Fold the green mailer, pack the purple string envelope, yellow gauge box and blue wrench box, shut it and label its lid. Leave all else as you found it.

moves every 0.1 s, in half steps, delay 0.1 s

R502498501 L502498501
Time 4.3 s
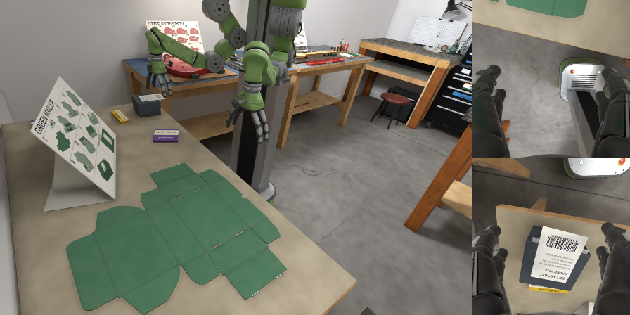C533 R413622587500600500574500433126t518426647i518574647m482574647r482426647e480587614 L521606463500600500426500567126t518574647i518426647m482426647r482574647e547571530

R502494501 L502494501
R502480501e500482500 L502480501e500482500
R500464503e500466500 L500464503e500466500
R500458503e500458500 L500456503e500458500
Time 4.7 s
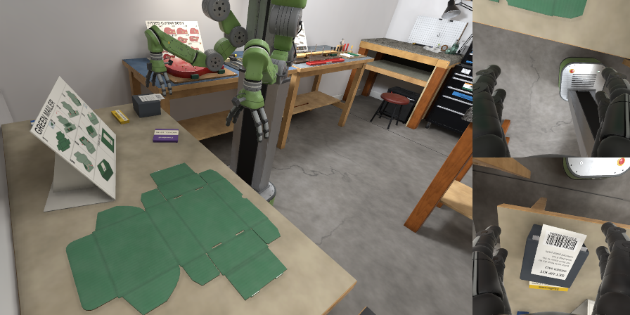C533 R413618587500600500574500433126t518426647i518574647m482574647r482426647e480583614 L521602463500600500426500567126t518574647i518426647m482426647r482574647e547568530

R502464501e500464500 L503464503e500464500
R502478501e500478500 L502478501e500478500
L502492501
hold
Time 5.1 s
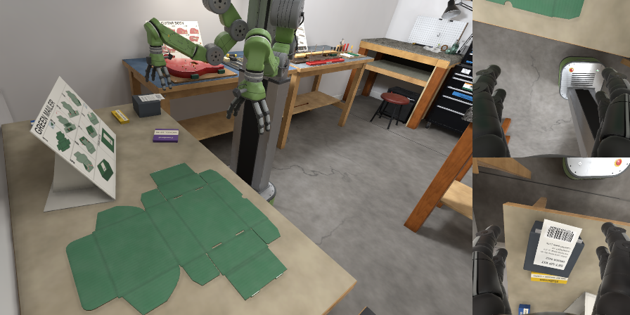C533 R413614587500600500574500433126t518426647i518574647m482574647r482426647e480578614 L521597463500600500426500567126t518574647i518426647m482426647r482574647e547562530

hold
hold
hold
B500502500
B501507499
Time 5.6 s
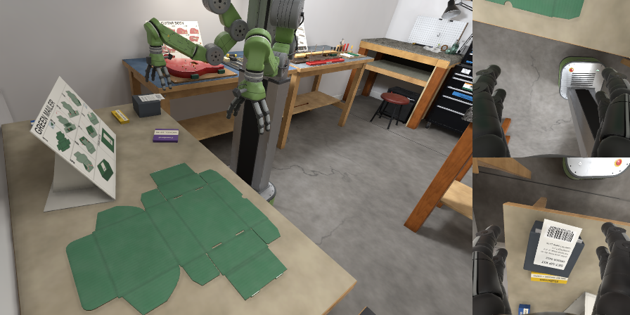C533 R413614587500600500574500433126t518426647i518574647m482574647r482426647e480578614 L521597463500600500426500567126t518574647i518426647m482426647r482574647e547562530

B503514497
B504521495
B505527494
B506534493
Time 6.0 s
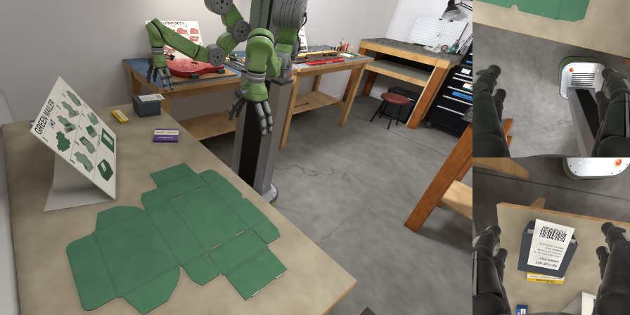C533 R416614583500600500574500432126t518426647i518574647m482574647r482426647e483578610 L523597458500600499426501568126t518574647i518426647m482426647r482574647e550562526

B507540491
B508545490
B509550489
B510555488
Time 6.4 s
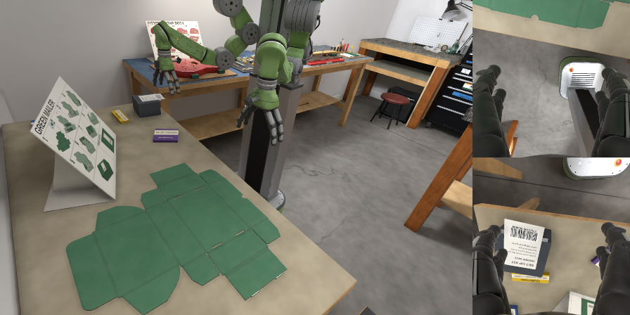C533 R427614572500600500572500430126t518426647i518574647m482574647r482426647e493578598 L531597444500600499428500570126t518574647i518426647m482426647r482574647e558562512

B511559487
B512563486
B512565486
B512566485
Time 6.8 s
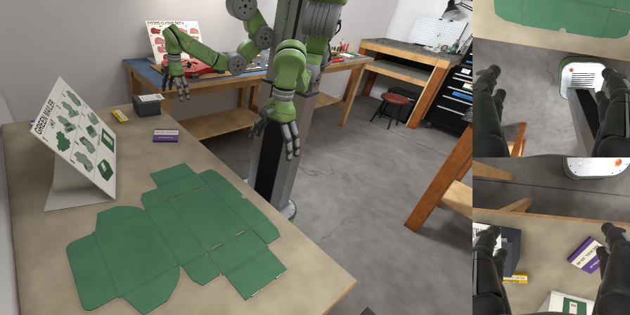C533 R442614555500600500569500428126t518426647i518574647m482574647r482426647e509578580 L540597424500600500431500572126t518574647i518426647m482426647r482574647e570562491

B513568485
B513568485
B513568485
B512566485
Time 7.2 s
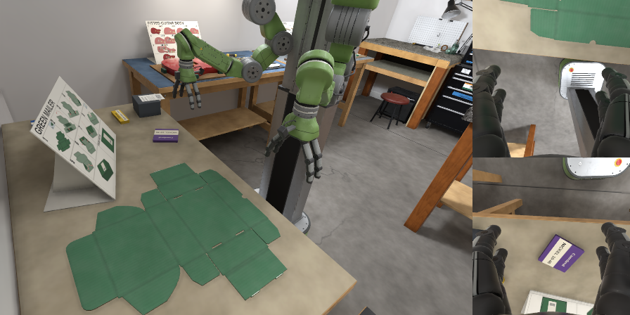C533 R458613536500600500566500425126t518426647i518574647m482574647r482426647e525578557 L550597400500600500434500575126t518574647i518426647m482426647r482574647e583562467

B512565486
B511563487
B511560487
B510555488
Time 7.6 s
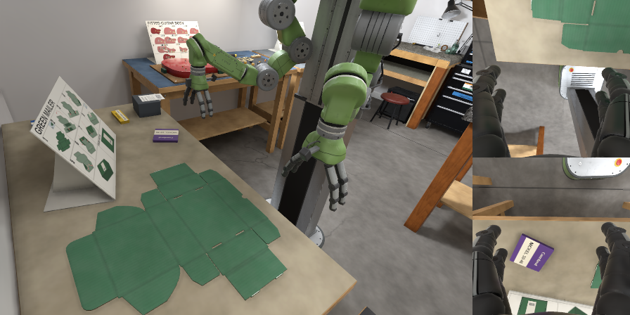C533 R474613514500600500562500422126t518426647i518574647m482574647r482426647e544578530 L560597375500600500438500578126t518574647i518426647m482426647r482574647e597562437

B510550489
B509546490
B508540491
B506534492
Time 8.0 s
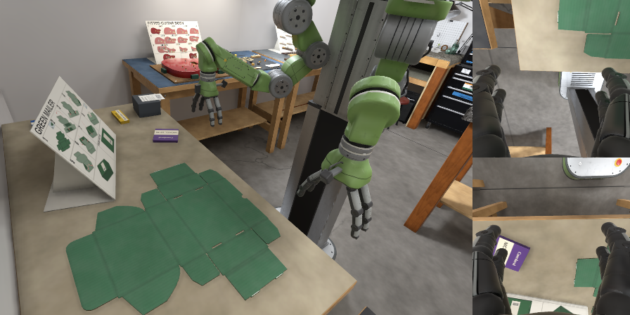C533 R483613500500600500560500420126t518426647i518574647m482574647r482426647e554578514 L565597358500600500440500580126t518574647i518426647m482426647r482574647e604562419

B505528494
B503522495
B502515497
B501507498
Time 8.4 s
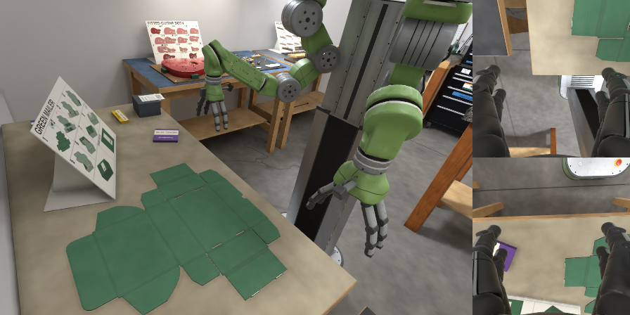C533 R488613494500600500559500419126t518426647i518574647m482574647r482426647e558578507 L568597350500600500441500581126t518574647i518426647m482426647r482574647e607562411

hold
hold
hold
hold
